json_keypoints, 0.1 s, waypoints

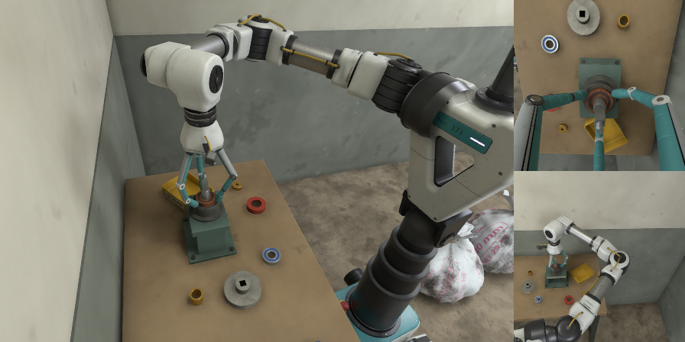R 537 -218 149, 0 0 -100, 82 -57 0, 45, tips 0 -28 200, 26 15 200, -25 14 200. Camera 665 283 648, -35 -69 -63, -91 41 6
{"arm": {"points": [537.3, -217.2, 269.0, 510.5, -199.0, 148.9, 564.2, -236.5, 149.1], "thumb": [0.0, -28.2, 199.6], "index": [26.3, 15.1, 199.5], "middle": [-25.1, 14.2, 200.4]}}

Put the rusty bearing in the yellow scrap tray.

{"arm": {"points": [537.7, -217.0, 268.1, 518.5, -204.2, 148.0, 556.8, -230.9, 148.1], "thumb": [0.0, -19.4, 197.0], "index": [15.4, 9.3, 196.8], "middle": [-13.4, 8.4, 196.6]}}
